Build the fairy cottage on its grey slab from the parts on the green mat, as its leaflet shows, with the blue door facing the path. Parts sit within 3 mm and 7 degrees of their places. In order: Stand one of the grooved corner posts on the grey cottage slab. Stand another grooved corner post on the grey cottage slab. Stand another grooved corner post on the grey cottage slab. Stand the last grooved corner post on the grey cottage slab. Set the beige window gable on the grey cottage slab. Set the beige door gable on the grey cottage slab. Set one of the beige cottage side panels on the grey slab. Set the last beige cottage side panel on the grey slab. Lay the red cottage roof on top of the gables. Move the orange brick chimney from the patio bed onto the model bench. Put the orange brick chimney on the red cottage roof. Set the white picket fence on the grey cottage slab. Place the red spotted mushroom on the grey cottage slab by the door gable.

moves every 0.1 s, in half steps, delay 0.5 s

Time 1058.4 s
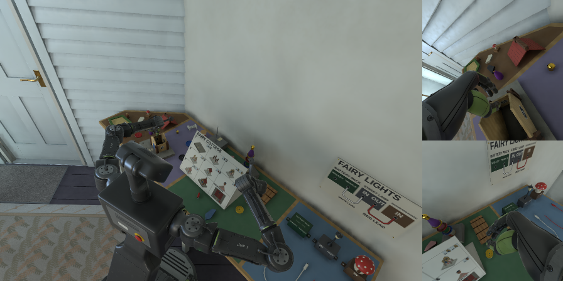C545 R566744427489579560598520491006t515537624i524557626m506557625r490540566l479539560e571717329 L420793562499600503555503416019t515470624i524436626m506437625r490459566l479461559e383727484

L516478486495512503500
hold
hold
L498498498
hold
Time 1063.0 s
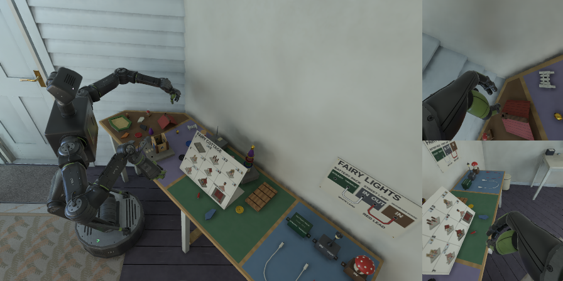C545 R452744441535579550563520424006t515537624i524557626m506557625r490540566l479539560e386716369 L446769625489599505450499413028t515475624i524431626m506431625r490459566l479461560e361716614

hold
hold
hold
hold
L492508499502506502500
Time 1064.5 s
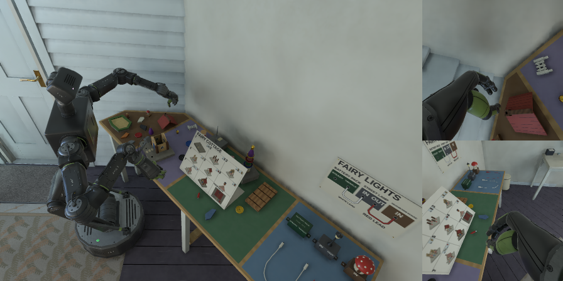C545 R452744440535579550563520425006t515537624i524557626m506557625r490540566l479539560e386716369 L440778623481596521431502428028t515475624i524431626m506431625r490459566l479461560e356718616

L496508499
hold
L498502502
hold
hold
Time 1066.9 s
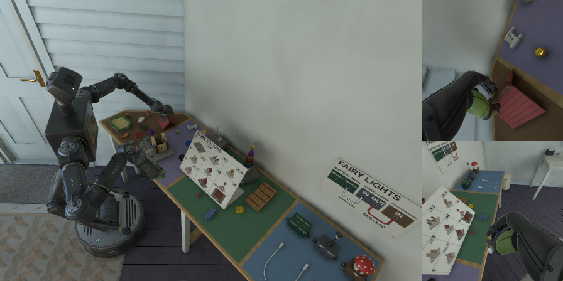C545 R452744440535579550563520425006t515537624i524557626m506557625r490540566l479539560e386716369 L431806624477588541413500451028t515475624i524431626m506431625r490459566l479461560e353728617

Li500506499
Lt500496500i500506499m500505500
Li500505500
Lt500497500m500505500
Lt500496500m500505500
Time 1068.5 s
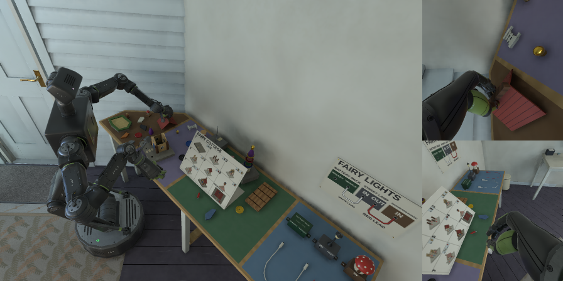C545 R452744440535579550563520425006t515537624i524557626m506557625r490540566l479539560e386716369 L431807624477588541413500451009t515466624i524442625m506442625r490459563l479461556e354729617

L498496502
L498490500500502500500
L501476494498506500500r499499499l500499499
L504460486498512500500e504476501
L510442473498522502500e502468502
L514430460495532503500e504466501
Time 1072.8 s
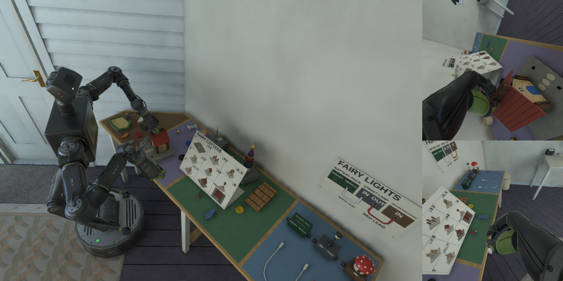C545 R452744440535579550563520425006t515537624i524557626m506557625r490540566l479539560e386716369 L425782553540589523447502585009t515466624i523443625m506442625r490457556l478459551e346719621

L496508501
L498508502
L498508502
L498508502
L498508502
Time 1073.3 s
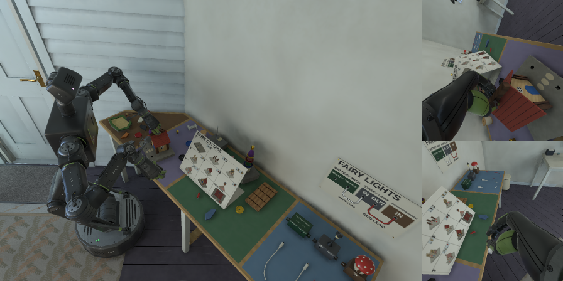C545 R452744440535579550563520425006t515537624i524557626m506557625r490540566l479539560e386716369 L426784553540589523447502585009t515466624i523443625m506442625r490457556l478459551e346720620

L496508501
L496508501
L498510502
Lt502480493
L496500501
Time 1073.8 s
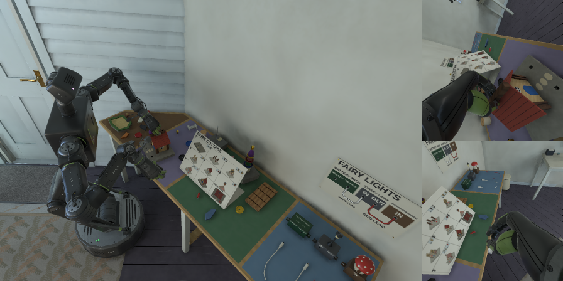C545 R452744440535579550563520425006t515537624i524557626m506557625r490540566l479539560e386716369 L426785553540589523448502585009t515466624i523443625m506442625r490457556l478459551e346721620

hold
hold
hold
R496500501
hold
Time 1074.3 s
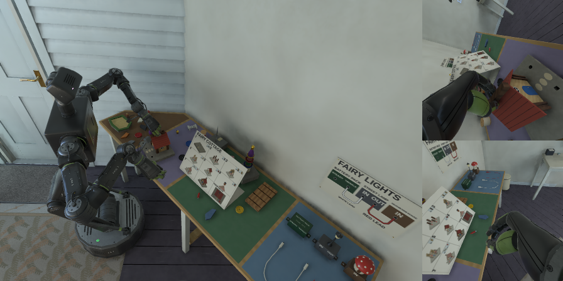C545 R452744440535579550563520425006t515537624i524557626m506557625r490540566l479539560e386716369 L426787553541588523448502585009t514466624i523443625m506443625r490457556l478459551e346722620

L497502504t502485495i499508497m500506497
Lt501495499i500503499m500502499
Lt500501500i500499500m500499500
Lt500502500i500498500m500498500
hold
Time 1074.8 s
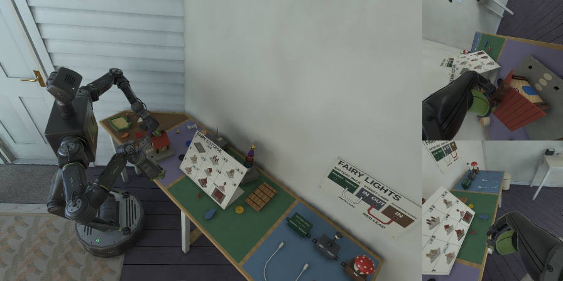C545 R452744440535579550563520425006t515537624i524557626m506557625r490540566l479539560e386716369 L425786553540589523448502585009t514466624i523443625m506442625r490457556l478459551e346721620

hold
Lt500503500i499498500m500498500
hold
Lt500501500
Li501497500m500498500r500501502l500501503
Lt501501500i501496500m500496500r500502506
Lr500501504l501503504
Ll501501504
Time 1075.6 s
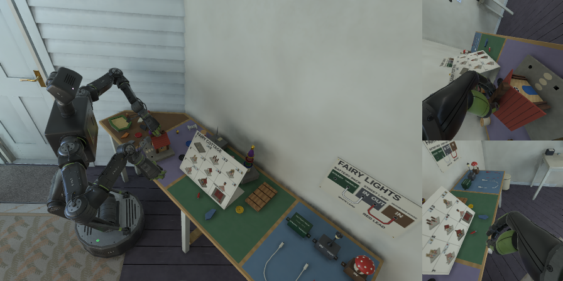C545 R452744440535579550563520425006t515537624i524557626m506557625r490540566l479539560e386716369 L426786553540589523448502585016t514470624i523439625m506439625r490457556l478459551e346721620

L496500501r500502503l501501504
L496496501r500502504
L494488499
L492478499r500500502l500500501
L488470498l500500501
L488466498r500499501
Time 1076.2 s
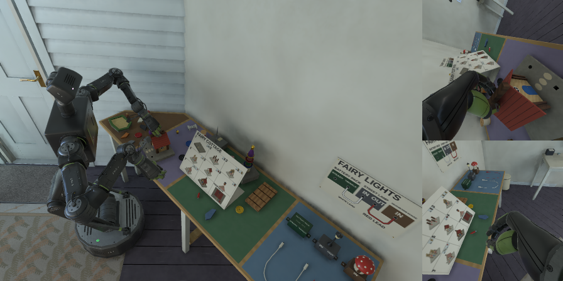C545 R452744440535579550563520425006t515537624i524557626m506557625r490540566l479539560e386716369 L426786553540589523448502585022t515472624i523435625m506435625r490459561l479461556e346721620

L490472499r500499501
L492478499
hold
hold
L498502502
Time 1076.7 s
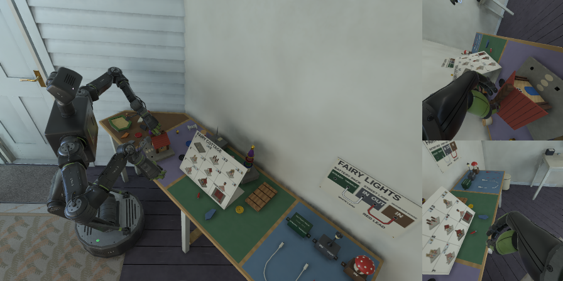C545 R452744440535579550563520425006t515537624i524557626m506557625r490540566l479539560e386716369 L424782552541589523448502585022t515472624i523435625m506434625r490461565l479461559e345719621

hold
Li500499500
Lt500504501i500494501m500503498
Lt499516503i498481503m499515486
Lt499530501i495470501m499523467
Lt500534498i495468497m500516462
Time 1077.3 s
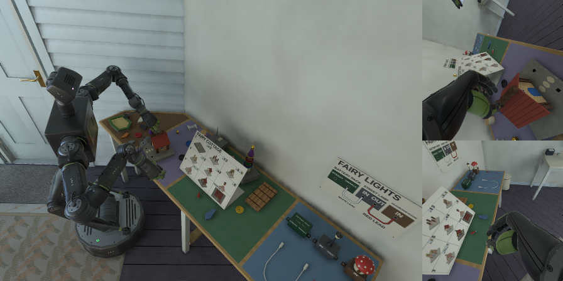C545 R452744440535579550563520425006t515537624i524557626m506557625r490540566l479539560e386716369 L423777552540589523447502585022t515472624i523435625m506434625r490460566l479461559e344717621

Lt501525496i494479495m501506470
Lm501501485
Lm500502493
Lm500500495
Lm500499496
hold
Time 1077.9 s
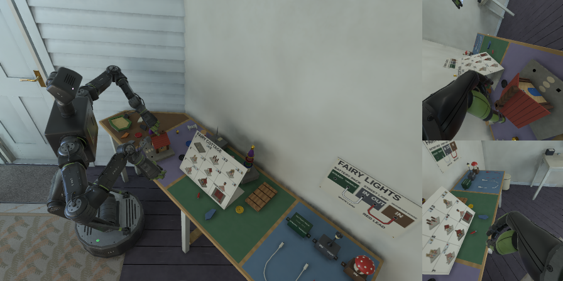C545 R452744440535579550563520425006t515537624i524557626m506557625r490540566l479539560e386716369 L423777552540589523447502585061t515504625i519400626m506457588r490460566l479461559e344717621

hold
hold
hold
hold
hold
hold
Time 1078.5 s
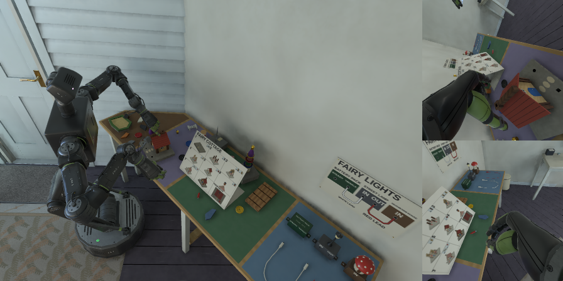C545 R452744440535579550563520425006t515537624i524557626m506557625r490540566l479539560e386716369 L423777552540589523447502585072t515512623i516394623m506456574r490460566l479461559e344717621

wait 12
L498496500497502495500t500497501i500503501
L499490496492504489500t500495502i500505502
L497482493485508480500
L497472492480512471500t500492501i500508501
L495460491475512464500t500495500i500505500
L491454491469514461500t500491500i500504500
L485452494469514463500t500497500i500504500
L482454497473512466500t500496500i500505500
L482462499478508473500t500496500i500505500
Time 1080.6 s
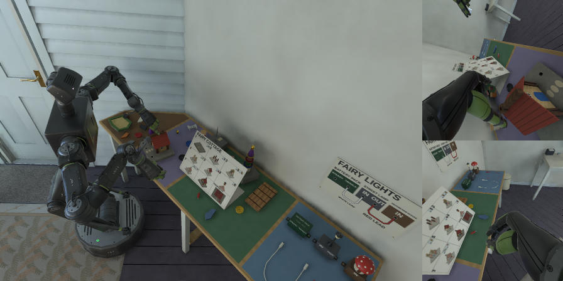C545 R452744440535579550563520425006t515537624i524557626m506557625r490540566l479539560e386716369 L424773550551585514452514587065t515508624i516399625m506456574r490460566l479461559e340719622

L481470503481506477500i500504500
L479476507484506482500t500496500i500505500
L477480509486504484500t500496500
L476478511486502484500i500505500
L476478513486502482500t500497500i500505500
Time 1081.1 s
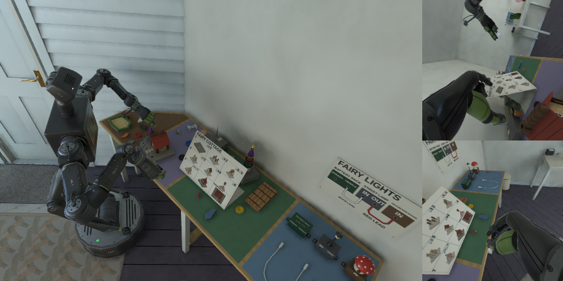C545 R452744440535579550563520425006t515537624i524557626m506557625r490540566l479539560e386716369 L422760547576564488472548583051t515499625i516408626m506456574r490460566l479461559e324726624

L473476518486502482500t500491500i500505500
L469474522485502480500i499505500
L464470527485500478500t500491500i499505500e462530482
L459468534483498475500t500498500i500505500e456524482
L456466540484496473500t500498500i500505500e453526477
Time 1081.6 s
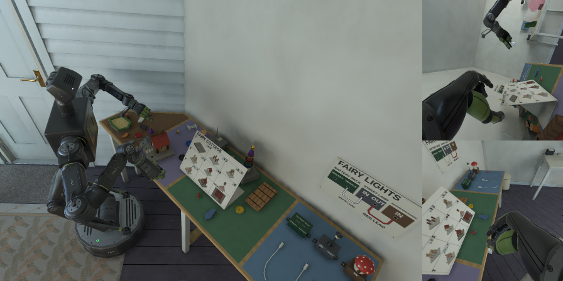C545 R452744440535579550563520425006t515537624i524557626m506557625r490540566l479539560e386716369 L418752548584549477485562577042t515493625i516415626m506456574r490460566l479461559e313736622

L451468547484494471500t500497500i500505500e444540466
L442468562486490468500t500496500i500504500e433552450
L434476579490484468500t500498500
L431492589496478471500t500492499i501509499m500500499r500500499l500500499
L434512595503474478500t500498500i500501500m500500501r500500501l501500500
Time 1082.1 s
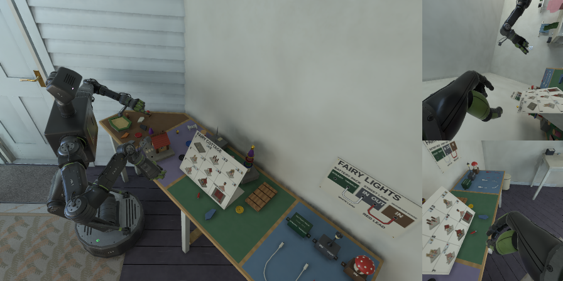C545 R452744440535579550563520425006t515537624i524557626m506557625r490540566l479539560e386716369 L411742553592527471499574567029t515483625i515423626m506456574r490460566l479461559e300743618

L442532597511470492500m500500501
L450552592518468503500m500500501r500500501l500500501
L457568587520468513500e460502456
L462578581521470521500e470512455
L463584577522472527500e478518456
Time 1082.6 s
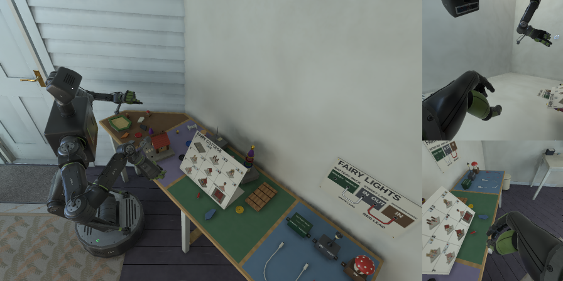C545 R451744440535579550563520425006t515537624i524557626m506557625r490540566l479539560e386716369 L395735573599500484511577563018t515477624i516431625m506457574r490460565l478461559e278753603

L463588573521474533500e484518459
L461590571519476537500e489516466
L456590568517478539500e492512473
L452590566515480538500e494512475
L446588563512480540500e495510477
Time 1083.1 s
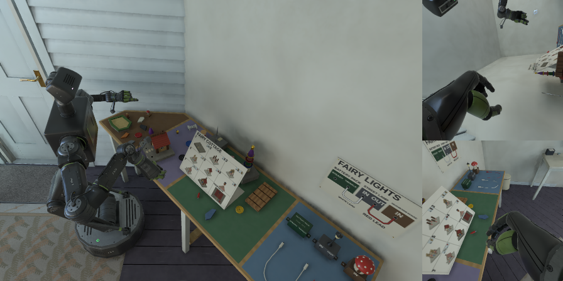C545 R452744440535579550563520425006t515537624i524557626m506557625r490540566l479539560e386716369 L383752597599509512485564575021t515478625i515428626m506457575r490460566l478461560e263754588

L441588560510480542500e497510479
L437584560510482542500e501512482
L431582557508482542500e500510484
L430576552506482539500e500508488
L435566547507484535500e499504494
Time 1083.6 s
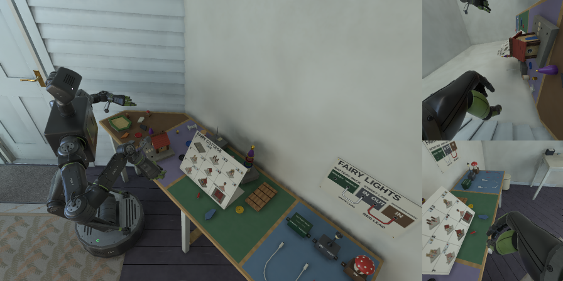C545 R452744440535579550563520425006t515537624i524557626m506557625r490540566l479539560e386716369 L371777616586538535451540578021t515478625i515428626m506457575r490460566l478461560e259759577

L444552538504488529500e503504496
L460536527503492521500e500498500
L475524517502494512500
L487512506
hold
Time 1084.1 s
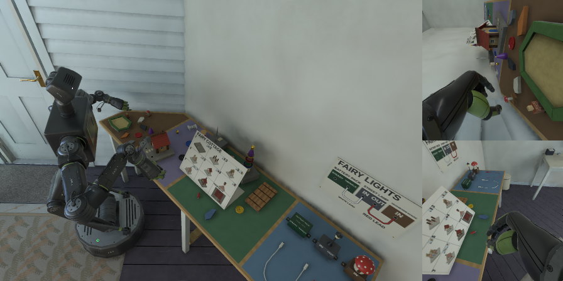C545 R452744440535579550563520425006t515537624i524557626m506557625r490540566l479539560e386716369 L353799630560562551429512570021t515478625i515428626m506457575r490460566l478461560e259763570

L498502502
hold
hold
L498504502
hold
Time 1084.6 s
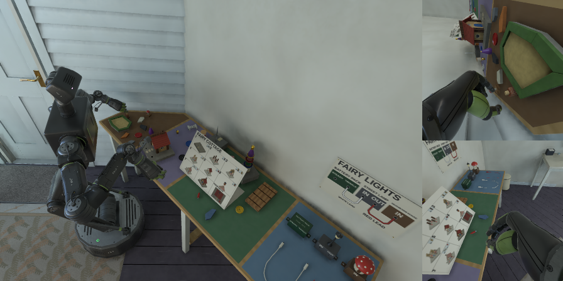C545 R452744440535579550563520425006t515537624i524557626m506557625r490540566l479539560e386716369 L345805635548568555424500566021t515478625i515428626m506457575r490460566l478461560e259764569

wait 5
L496504501
hold
hold
L498514502500504502500
L498526500500508502500
L498540500498510500500
L498550500498510500500
L498550500
L498542500500504500500
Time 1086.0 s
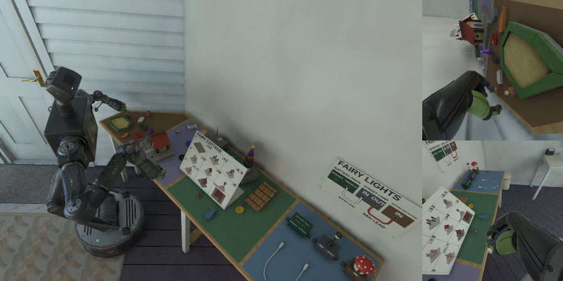C545 R452744440535579550563520425006t515537624i524557626m506557625r490540566l479539560e386716369 L345806635548568555425500566021t515478625i515428626m506457575r490460566l478461560e259763569

L498530502
L498518502
L496510501
hold
L497504504
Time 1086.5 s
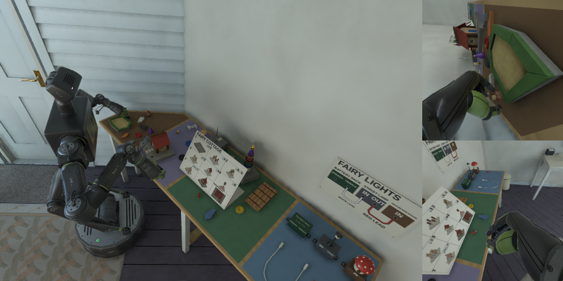C545 R452744440535579550563520425006t515537624i524557626m506557625r490540566l479539560e386716369 L346816634552569551430500571021t515478625i515428626m506457575r490460566l478461560e263767571

Lt500493500i500505500
hold
Lt500494500i500506500
Lt500494500i500506500
Li500506500
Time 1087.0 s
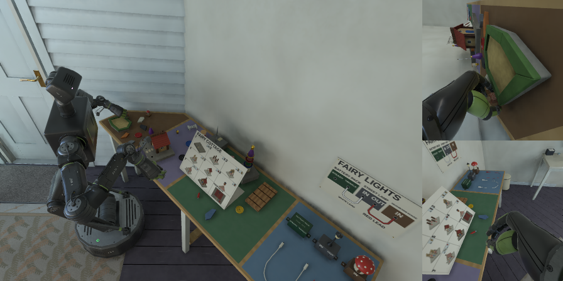C545 R452744440535579550563520425006t515537624i524557626m506557625r490540566l479539560e386716369 L346819634552569551430500572021t515478625i515428626m506457575r490460566l478461560e264768571

Lt499495500i500506500
Lt500498499i500503499
Lt501491497i502510497m500500498r500500498l501500499
Lt502483494i503517494m500500497r500500497l501500497
Lt502477492i503521492m500500497r500500497
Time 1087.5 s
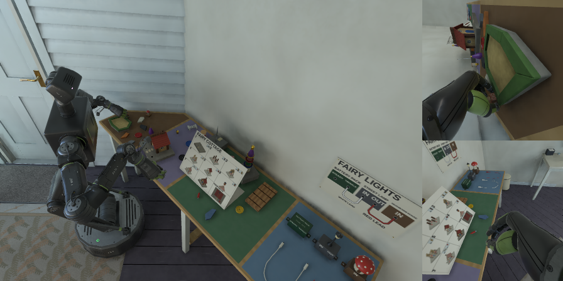C545 R452744440535579550563520425006t515537624i524557626m506557625r490540566l479539560e386716369 L346819634552569551430500572009t515470625i515435626m506457575r490460566l478461560e264768571

Li503521492m500500497r500500497l501500497
Lm500500497r500500497l501499497
Lm500500497r500500497
Lm500500497r500500497l500500498
Lm500500497r500500497l500500498
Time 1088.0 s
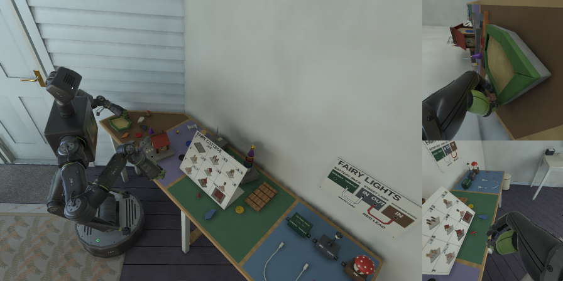C545 R452744440535579550563520425006t515537624i524557626m506557625r490540566l479539560e386716369 L346819634552569551430500572005t515468624i516438625m506456573r490460564l479461558e264768571

L498500502
L498496500t503479492m500500497r500499498l500499498
L504482499498500500500
L513464494495502495500m500500497r500499498
L526444486491506491500
L539426479486508488500m500499498r499499499l500499499
